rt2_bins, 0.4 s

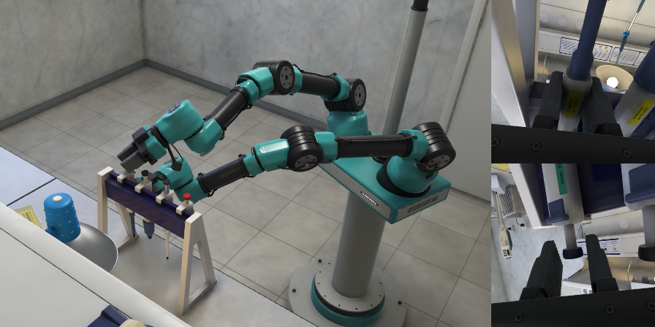R 962 -33 339, 84 -13 -53, 15 99 0, 29. L 961 -32 201, 92 38 0, -38 92 0, 24. Camera 1315 1055 1118, -46 -68 -57, -84 53 4

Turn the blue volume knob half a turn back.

0 127 128 127 127 127 180 177 128 128 128 128 128 128 255
